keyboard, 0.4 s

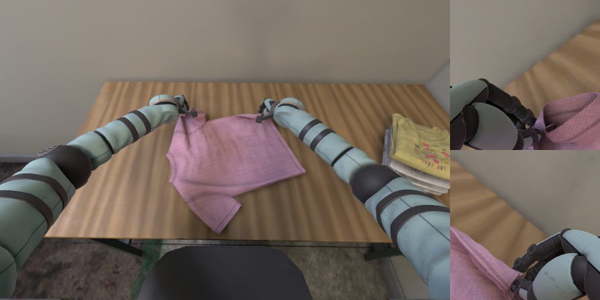R 147 583 555, -17 96 21, 1 -21 98, 0, tips 12 38 102, 22 44 104, 4 47 104. L -153 577 567, 15 96 23, 13 21 -97, 0, tips 15 -37 103, 19 -47 106, 4 -43 104. Base. Head 0 52. Camera 616, 0 83 56, 100 0 0

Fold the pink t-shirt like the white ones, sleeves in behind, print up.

R> r1 q1 l1 L> d1 r8 s4 j1
